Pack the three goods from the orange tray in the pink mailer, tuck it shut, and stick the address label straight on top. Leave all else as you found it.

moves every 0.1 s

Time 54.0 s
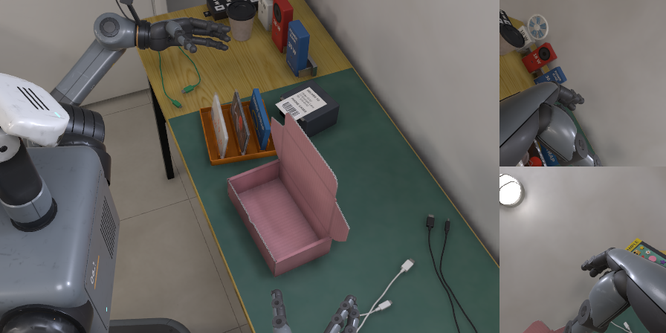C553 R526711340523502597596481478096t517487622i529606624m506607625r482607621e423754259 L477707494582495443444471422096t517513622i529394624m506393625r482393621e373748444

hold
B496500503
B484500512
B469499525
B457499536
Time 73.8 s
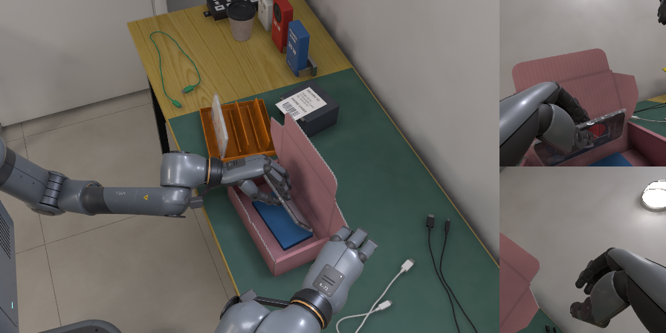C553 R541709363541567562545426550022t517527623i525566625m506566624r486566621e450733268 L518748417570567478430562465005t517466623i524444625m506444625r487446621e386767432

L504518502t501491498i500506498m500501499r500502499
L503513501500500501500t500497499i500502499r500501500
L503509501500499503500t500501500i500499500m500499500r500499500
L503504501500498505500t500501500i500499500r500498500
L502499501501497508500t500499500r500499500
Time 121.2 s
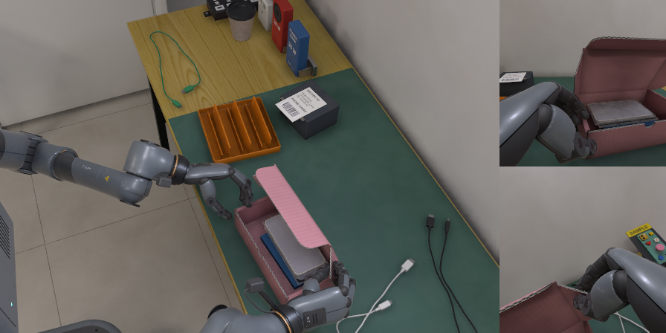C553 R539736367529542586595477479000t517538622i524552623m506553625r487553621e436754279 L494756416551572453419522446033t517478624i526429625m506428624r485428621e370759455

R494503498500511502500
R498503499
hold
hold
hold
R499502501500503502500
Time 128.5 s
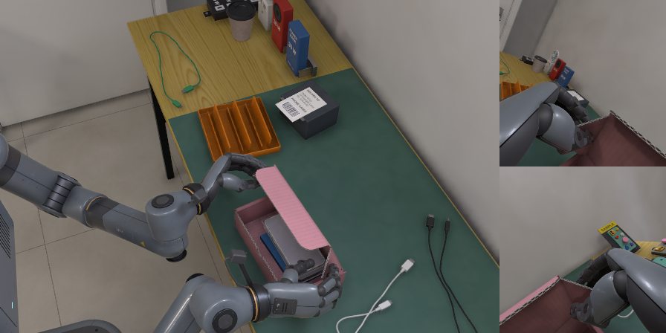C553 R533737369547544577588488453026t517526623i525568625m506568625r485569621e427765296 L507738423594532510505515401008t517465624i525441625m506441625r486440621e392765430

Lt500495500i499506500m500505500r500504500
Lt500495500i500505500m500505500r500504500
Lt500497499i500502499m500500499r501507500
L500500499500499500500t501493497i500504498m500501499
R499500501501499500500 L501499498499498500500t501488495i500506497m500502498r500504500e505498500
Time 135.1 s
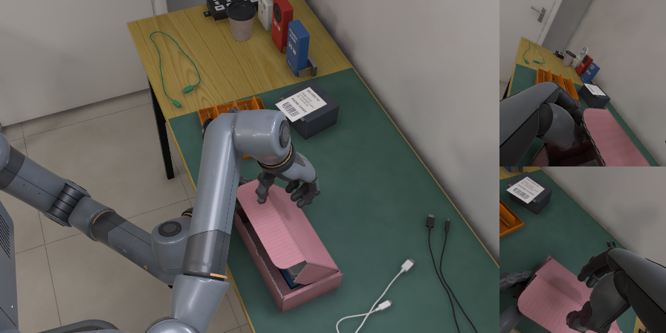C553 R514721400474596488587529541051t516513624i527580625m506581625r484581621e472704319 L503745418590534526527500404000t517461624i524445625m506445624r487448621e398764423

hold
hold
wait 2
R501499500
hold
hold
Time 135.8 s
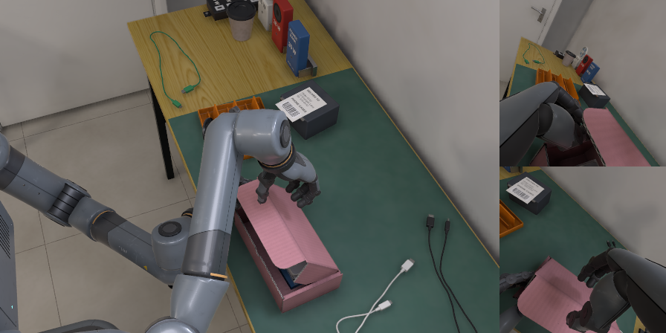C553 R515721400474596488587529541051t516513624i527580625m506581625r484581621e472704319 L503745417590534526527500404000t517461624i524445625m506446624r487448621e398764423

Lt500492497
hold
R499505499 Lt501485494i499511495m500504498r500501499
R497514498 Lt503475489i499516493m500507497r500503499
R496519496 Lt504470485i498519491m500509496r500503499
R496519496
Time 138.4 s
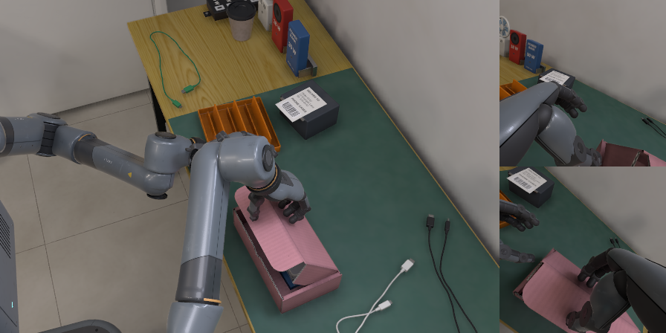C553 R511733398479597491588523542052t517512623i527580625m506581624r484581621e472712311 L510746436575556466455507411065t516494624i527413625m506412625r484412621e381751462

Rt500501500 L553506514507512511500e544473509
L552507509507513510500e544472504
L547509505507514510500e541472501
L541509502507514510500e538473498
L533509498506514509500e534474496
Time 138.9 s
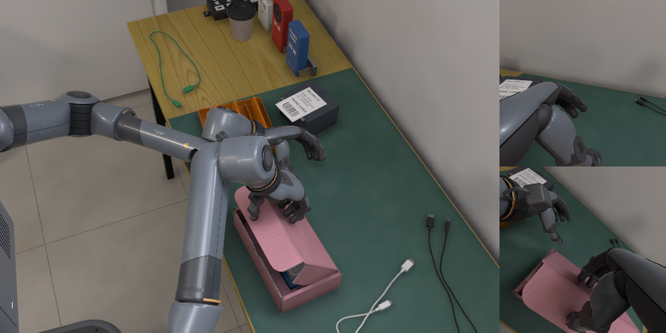C553 R511733398480597491588522542051t517513623i527580625m506580625r484581621e471712311 L534751439553573457432506427066t516495624i527413625m506412625r484412621e404736464

L526509494506515509500
L517510490507516508500
L509511486507516508500
L504511485506515508500
Rt501501500m500500499 L500509485505513507500
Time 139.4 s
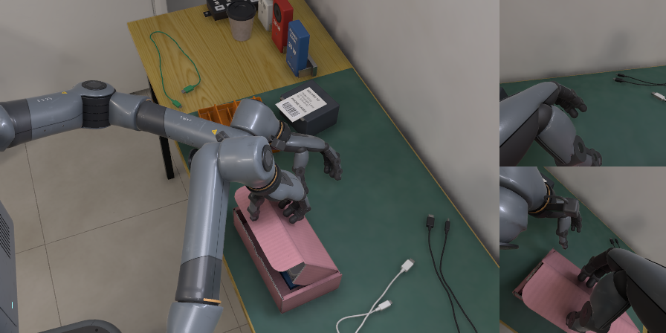C553 R511733398480597491588523542051t517513624i527580625m506580625r484581621e471712311 L540757433528584454413502451066t516495624i527413625m506412625r484412621e415726462

L495508486504510505500
L491506488
L492504491501502501500
hold
Rt500502500
hold
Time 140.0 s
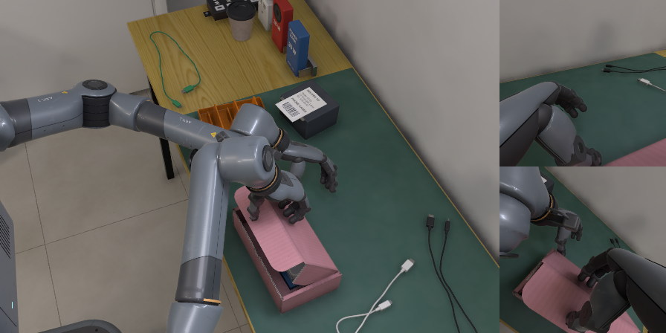C553 R511733398479597490588523542051t517513623i527580625m506581624r484581621e471712311 L537759428521587455410500457065t517494624i527413625m506412625r484412621e416725461

hold
Rm500500501
L499500500t500501500
R499502499502500496500 L498500499
R498504499504500493500 L496500498t501502500
R498506498505500490500
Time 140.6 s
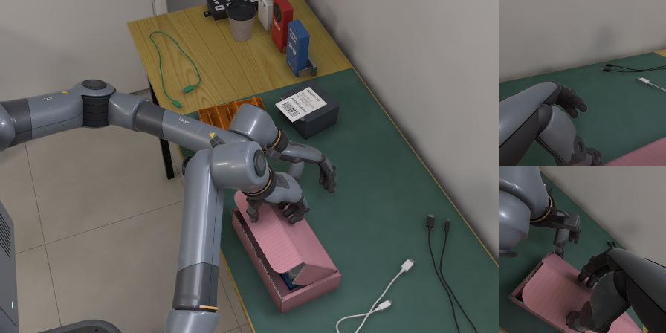C553 R511734398486599494589515542051t517513623i527580625m506581625r484581621e471714309 L536759428521587455410499457064t517493624i527413625m506412625r484412621e415725462

R497508498506500487500t500501501
R497510499506500486500 Lt500503500
R499512499506500487500
R501513500505500489500 Lt500503499
R502514501504500492500t500502500
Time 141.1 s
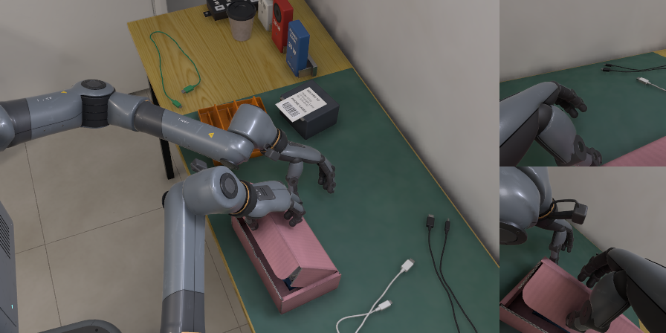C553 R511738398509599504590490543052t516512624i527580625m506581625r484581621e469721300 L536759428521587455410500457064t517493624i527413625m506412625r484412621e415725462

R504515502503500494500 Lt500504499
R504516501503501496500t501503499
R503514500502501496500
R502512500502500495500 Lt500506500
R501508500502500496500t502505500
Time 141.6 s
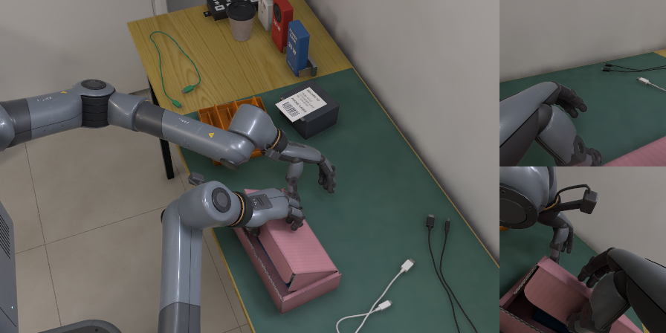C553 R512744399517598508589482542054t516510623i527580625m506581625r484581621e466726297 L536759428521587455410500457064t517493623i527413625m506412625r484412621e415725462

Rt502506500
Rt502507500
Lt501505499
Rt502507500
Rt502507500
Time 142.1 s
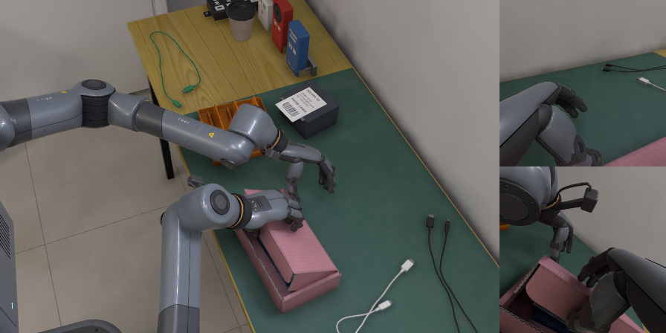C553 R512745399518598509589480542052t517512623i527580625m506581625r484581621e466726297 L536759428521587455410500457064t517493623i527413625m506412625r484412621e415725462

Lt501506500
Rt501507500 Lt501507500
hold
hold
R500505499502500495500t502507500
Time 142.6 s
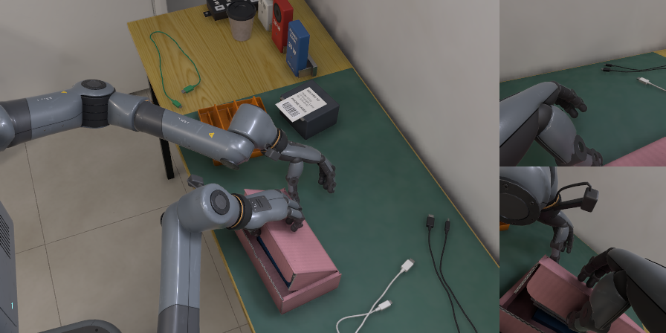C553 R512745399518598509589480542051t517513623i527580625m506581625r484581621e466726297 L536759428521587455410500457066t517495624i527413625m506412625r484412621e415725462

R498509498504500491500
R496512497506501489500
R495513497506501489500t501503500i500502500m500502500r500502500e490512486 Lt500504499
R494512497503500495500t501501500i500502500
R494508497499499502500t501500500i500502500
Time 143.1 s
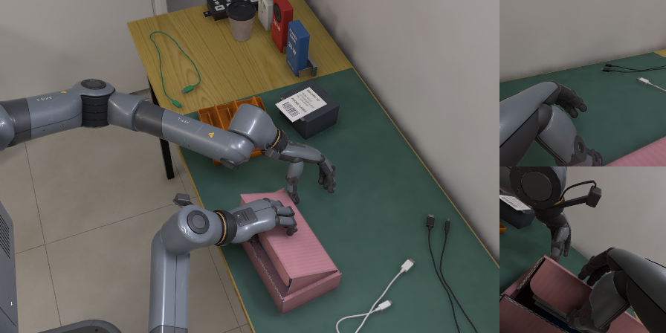C553 R510749398533593517584464540054t517514624i527584625m506585625r484583621e462731291 L536759428521587455410500457067t517496623i527413625m506412625r484412621e415725462

R493507497497499505500t501495500i501506500m500504499r500505500 Lt500504499
R492508497496499507500t500497500i500502500m500501499r500502500 L500499501t500499500i500501500m500503500r500503500
R492513496t500497500i500502500m500500499r500503500 L500492509501501498500t500492500i499506499m500508500r501508500
R492517496i500499500m500497500 L500484519502502495500t500487500i499510499m500512500r501512500
R493519497t499498500m500496500 L492479529505503491500t500488500i499511500m500512500r501512500
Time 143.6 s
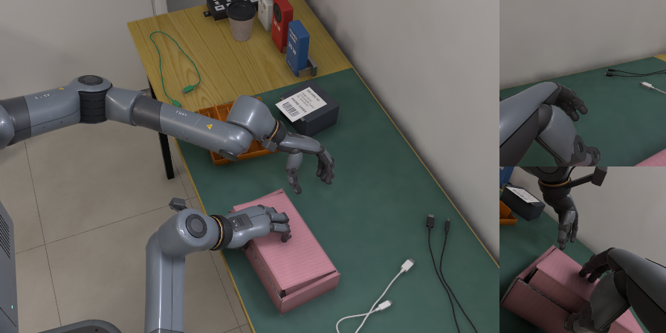C553 R506754396527595514586470542066t518508624i527589624m506591624r484587621e461732290 L536755434524587456409505459050t517487623i527420624m506422625r485422621e414724464

R496516498500500500500i500497501m500494501 L482477536509503487500t500489500i499512500m500512500r501512500
R497505498m500493501r500499500 L474480539511501486500t500490500i499511500m500505500r500505500
R497493498500499501500t500503500i500496500m500496500r500497500 L471484539511499487500t500491500i500505500m500505500r500505500e457499525
R501479494500494501500t500505500m500495500r500495500e505486489 L471489537512497488500t500498500i500503500m500503500
R506470489500489500500i500497500m500495500r500495500 L472493534513494489500t500497500m500503500
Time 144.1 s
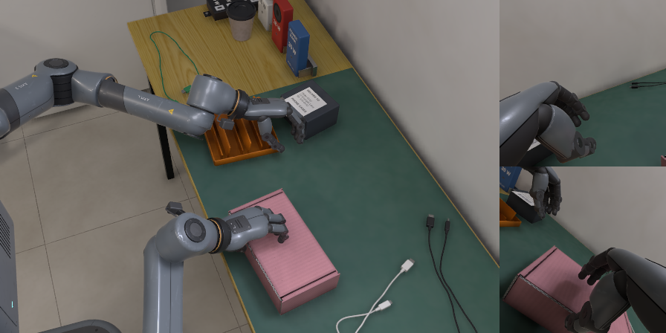C553 R505750394526595516583470547058t517511624i527585625m506585624r484584621e461732287 L522745456546586477414536463028t517476623i525432625m506432625r486432621e393724477

R510475486501484499500t500504500i500495500r500495500 L475496531513491490500t500499500i500502500m500501500
R513483485502482499500t500504500m500495500r500495500 L480499529512490492500t501491498i500505499m500502499
R516489485502481499500i500495500m500495500r500495500 L485502526512489494500t500499500i500501500m500501500
R519492484502481499500t500504500i500495500m500495500r500495500 L489504523513488494500t500494499i500503499m500503499
R522494483503481499500t500504500i500495500m500495500r500495500 L493507520513488495500t499503501i500498500m500499500
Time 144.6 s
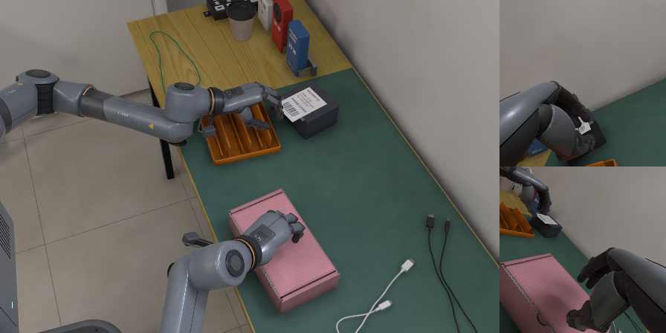C553 R514742386521594527561466572045t517516624i526577625m506577625r485576621e459721272 L513745471559580508429557458019t517470623i525435624m506434624r486432621e380732477

R524495482504481499500t500504500i500495500m500495500r500495500 L497508516513488496500i500498501
R526496481505482498500t500504500i499495500m500495500r500495500 L502509513513488497500t500503501
R527497479506484498500t500504500i499495500m500495500r500495500 L505510511512489497500
R529497479506485497500t500504500i499494500m500495500r500496500e500489497 L506509508510492497500
R529496479506484496500t500504500i499494500m500495500r500496500e502504504 L505507504508494498500
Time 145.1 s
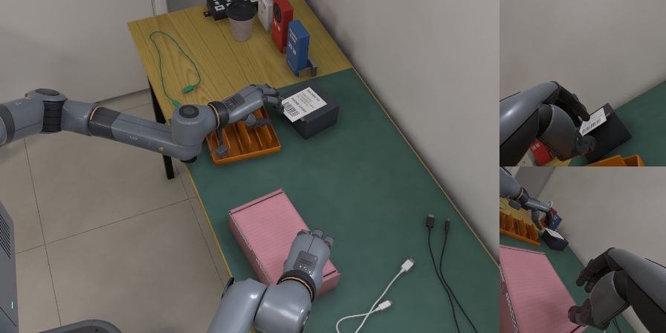C553 R529740375515590541534456583031t517522624i526569625m506569625r485569621e458709265 L514750478559572536440569459024t517473624i525433625m506432624r486432621e383741471

R522496483506485496500t500505500i499494500m500495500r500496500 L503504502505496499500
R515495488505488497500t500505500i499494500m500495500r500496500
R507497493503493498500t500505500i499494500m500495500r500496500
R502499498t500505500i499494500m500495500r500496500
Rt500505500i499494500m500495500r500496500
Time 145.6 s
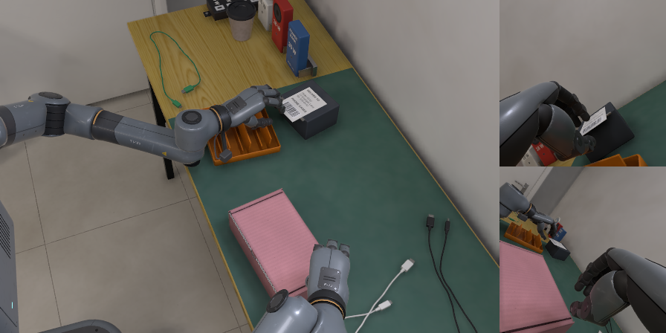C553 R535738371512586549521450584015t517529624i525560625m506562625r486563621e459714269 L514751479558571540442571460024t517473624i525433625m506432624r486432621e384742469

Rt500505500m500495500r500496500
Rt500505500m500496500r500495500
Rt500505500
Rt500503499i500498499
R499500500t500502500i500500499
Rt500502500
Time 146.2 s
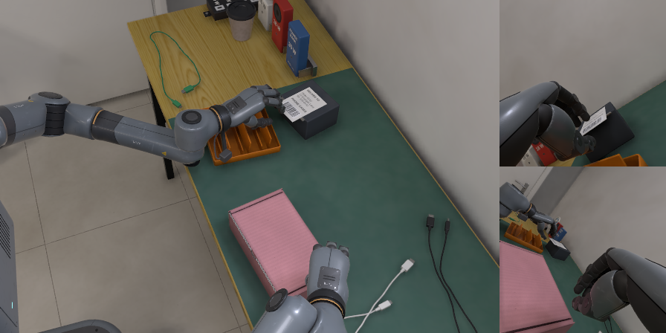C553 R535738371512586549521450584004t517536624i524556624m506557625r487557621e459714269 L514751479558571540441571460024t517473624i525433625m506432624r486432621e384742469

R499500499i500501500
hold
hold
L507503505
L514506510
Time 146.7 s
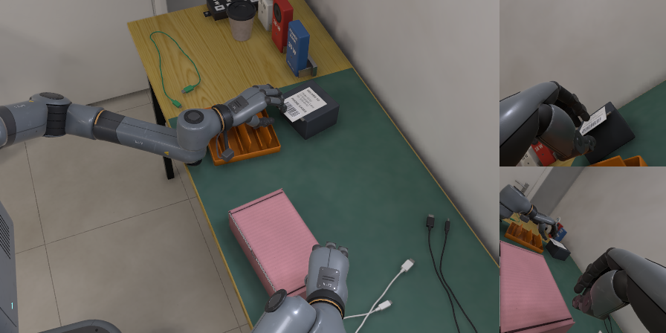C553 R534738371512586549521450584003t517537624i524556624m506557625r487557621e459714268 L516752480558571540442570460024t517473624i525433625m506432624r486432621e385742469

L516507511e513497497
L514505510e512496498
L511503508
L509501507t500497500i500504500m500502501r500503500
L506499505t500494500i499506500m500504501r500505500
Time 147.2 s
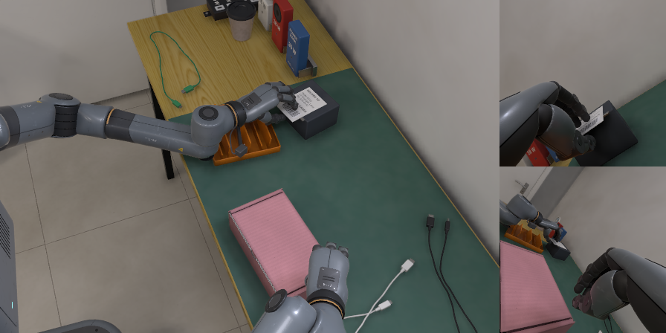C553 R535738371512586549521450584003t517537624i524556624m506557625r487557621e459714268 L523754485558571540441570460021t517472624i525435625m506433625r486434621e391741468

L504498503i499507500m500505500r500505500
Lt500495500i499507500m500506500r500505500
L499498499t500495500i499507500m500506500r500505500
L498498498t500496500i499507499m500505500r500505500
L498498499t500495500i499506499m500506500r500505500
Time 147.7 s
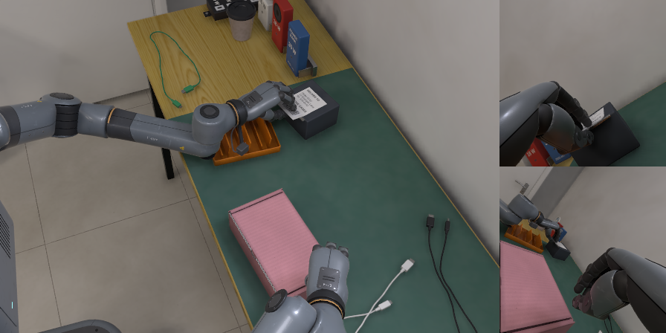C553 R535738371512586549521450584003t517537624i524556624m506557625r487557621e459714268 L523753485558571539441570460005t517465624i524444625m506442625r486442621e392741468

L498498499t500495500i500502500m500506500r500505500
L498498499t500494499i500502499m500506499r500505500
Lt500498499i500504499m500502499r501506500
Lt500497498i500505498m500502498r501507500
Lt500497499r500502499
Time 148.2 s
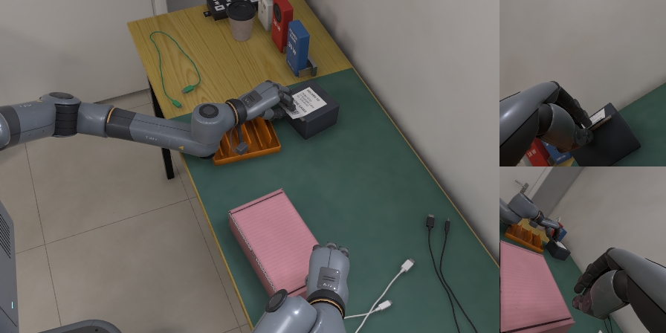C553 R535738371512586549521450584003t517537624i524556624m506557625r487557621e459714268 L523752485558571540441571460001t517463624i524446625m506445625r487448622e392740468

Lr500503499
hold
Lm500501500r500502499
L499499500
L501492501
L503484502
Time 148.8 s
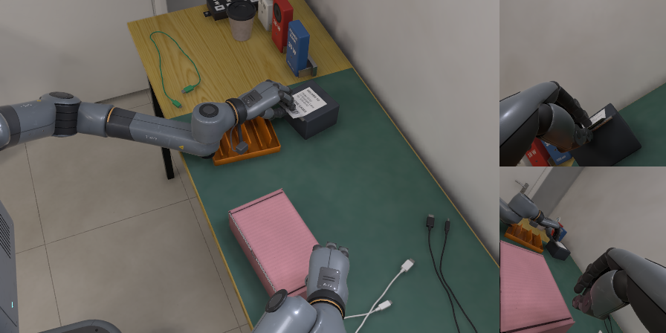C553 R535738371512586549521450584003t517537624i524556624m506557625r487557621e459714268 L523752485558571539441570460000t517462624i524446625m506445625r487448622e392740468

L503479502i500502500
L503476502
L503468502e506486507
L503462498e507484508
L500465482501500499500e506490504
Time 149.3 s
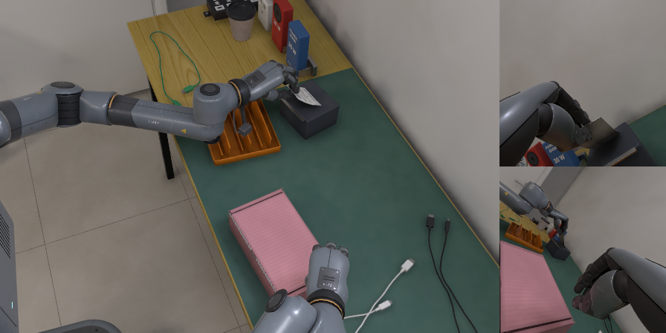C553 R535738371512586549521450584003t517537624i524556624m506557625r487557621e459714268 L525736486558571539442571460000t517461624i524447625m506446625r487450621e395734471

L496474464501501499500e505498499
R500499500 L494484454501502499500m500501499e505504494
L494492450500502498500e506508491
L493498448500502498500e508510489
L493501449e509511488
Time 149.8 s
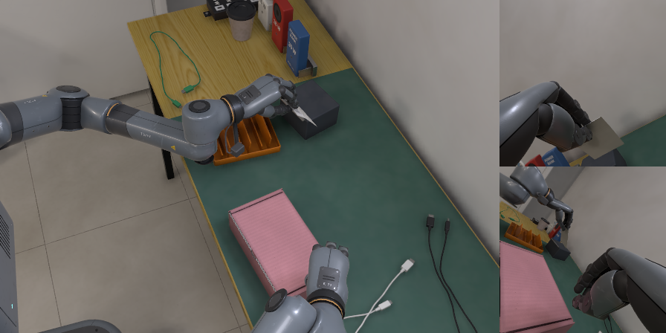C553 R535738371512586549521450584003t517537624i524556624m506557625r487557621e459714269 L522728461562569538442573462000t517461624i524447625m506446624r487450621e398736468

L493502449501501499500e511511486
L493503448501501499500e511511484
L492504449500502499500e512511482
L492504449500502499500e512510481
L493505449500501499500e514510479
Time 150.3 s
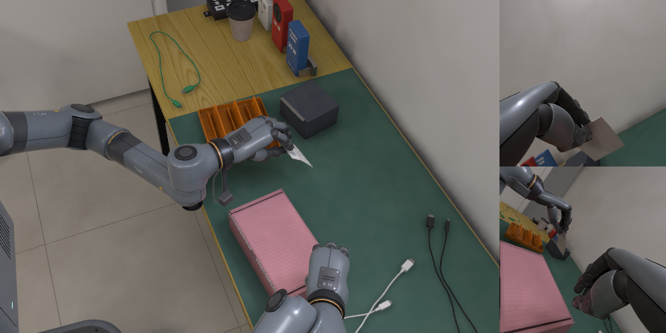C553 R535738371512586549521450584003t517537624i524556624m506557625r487557621e459714268 L518729433564567537443574465000t517461624i524447625m506446624r487450621e404742458

L493505449500501499500e515509477
L493505449500501499500e514508476
L492505449500502499500e514507475
L492504450501502499500e514506473
L493503452501501499500e514504473
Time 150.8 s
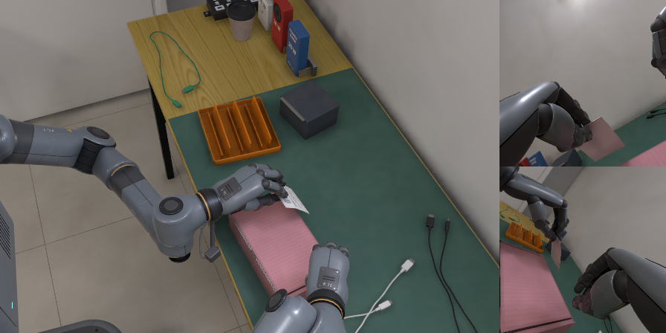C553 R535738371512586549521450584003t517537624i524556624m506557625r487557621e459714268 L515732405567565536444576466000t517461623i524447625m506446624r487450621e413746445

L495502461500501499500e512502477
L496501473
L498500486
hold
hold
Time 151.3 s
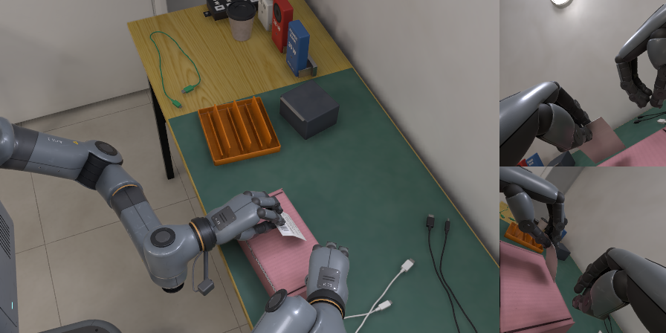C553 R535738371512586549521450584003t517537624i524556624m506557625r487557621e459714268 L513732392567565536445576467000t517461624i524447625m506446624r487450621e417747437

hold
L504504504499503499500
L508509507497505498500
L506511506497504499500
L502510503498502499500
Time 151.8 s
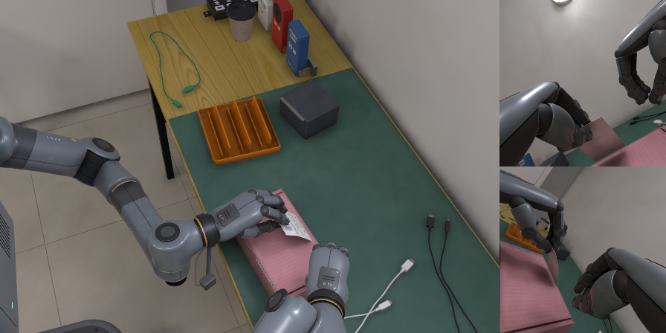C553 R535738371512586549521450584003t517537624i524556624m506557625r487557621e459714268 L515735394570565530444576467000t517461623i524447625m506446624r487450621e414748440

L498509499
L495510497500501500500
L492512496
R499500502 L491513496
R496503509496498501500 L491515495e495504501
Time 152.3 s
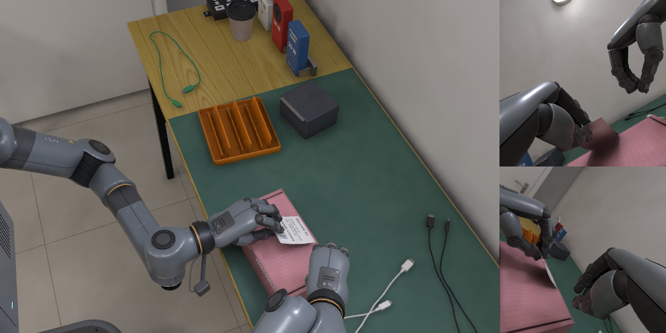C553 R535738371512586549521450584003t517537624i524556624m506557625r487557621e459714269 L513741392571564529444576468000t517461623i524447625m506446624r487450621e411751440

R493506517491496503500 L491516495
R490508525487494505500 L493516498
R488510531485492505500 L495515499
R486511534484492505500 L496514498
R486511533484492505500e517487539 L497513498t501499500i500501500
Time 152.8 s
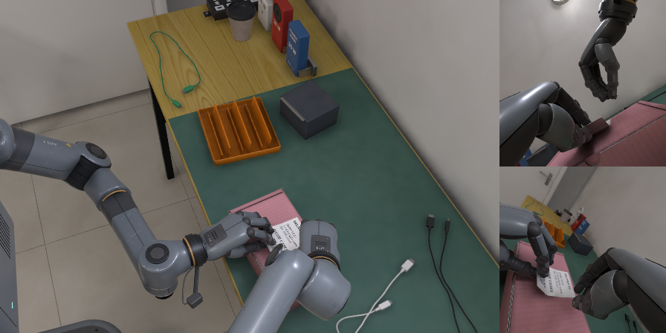C553 R528743384499596527513473595003t517537624i524556624m506557625r487557621e467710283 L509750391571564529444576468000t517461623i524447625m506446624r487450621e408753440

R487511531485492505500 Lt500499500
R489511527487494504500 L501500501500500499500t500501500i500499500m500499500
R491515516492496502500 L502498501m500499500r500499500
R494517505497498501500 L502497501501500499500t500499500i500500499m500501500r500501500
R497516500 L501496500t500501500i500499500m500499500r500499500
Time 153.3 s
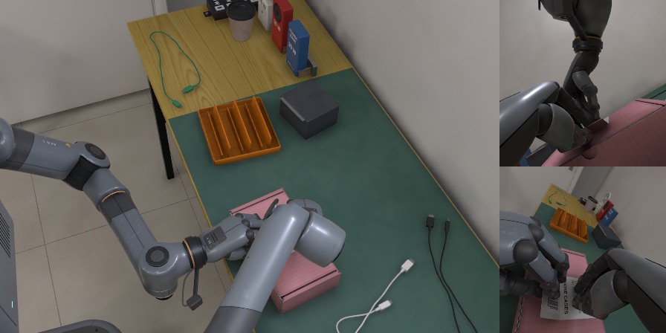C553 R522751395491599508504493600003t517537624i524556624m506557625r487557621e472707298 L509751391572563530445577468000t517462624i524447625m506445624r487449621e408753440

R500511499 L501497500500500499500t500502500i500497500m500497500r500498500
R500508500t499500500 L501496501500500499500t500508499i501489500m500491500r499493500
Lt501502499i500496500m500498500
L501496500500500499500t500506499i501493500m500495501r499492500
Rt498500500 Lt500503499i500497500m500497500r499494500
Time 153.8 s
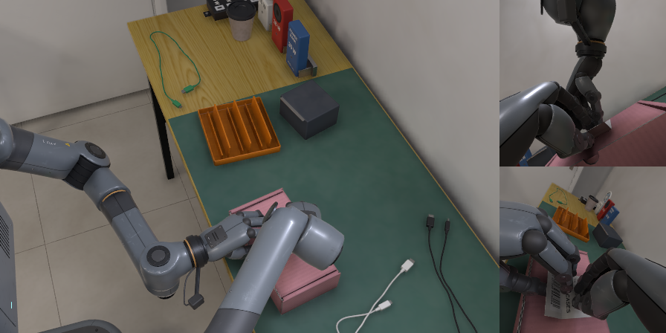C553 R522752395492599508504492600003t518537624i524556624m506557625r487557621e472708298 L510750391572562530446578468014t517470624i525440625m506440624r486441621e408752440

L500496500501500499500t500509499i501492500m500491500r499491500
Rt498499500 L500496500501500499500t500503499i500498500m500497500r500496500
L501496500500500499500t500507499i501494500m500493500r499493500
Rt497499500 L500496499t500504499i500497500m500497500r500496500
R500507499 L496496497499500501500t500508499i501492500m500493500r499492500
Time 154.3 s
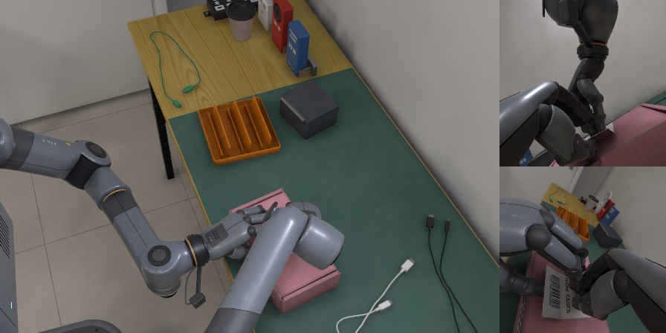C553 R522752395492599508504492600003t518537623i524556624m506556624r487557621e472708298 L510748392573561531448579469033t517480623i525432625m506431624r485431621e408752441

L492497495499501502500t500506499
L489497493498501503500
Rt497499500 L489498494498500504500i500499500
L490498494498500504500t500501500e500502498
Rm500502501 L491498494498500504500t500500501e500501498
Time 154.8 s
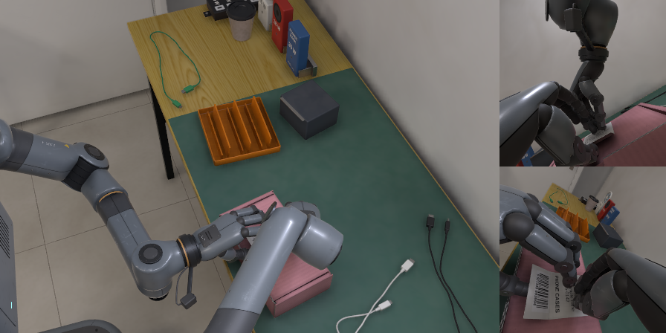C553 R522753395492599508504492600001t517538623i524556624m506555624r487557621e472708298 L506748390570565529444576467043t517485622i526426625m506426625r485426621e407753440

Rt497498501 L493498495t500499501e500501498
Rt497497501m500503501 Lt500496501
Lt500495501
Rt497496501
Rm500503502 Lt500498500
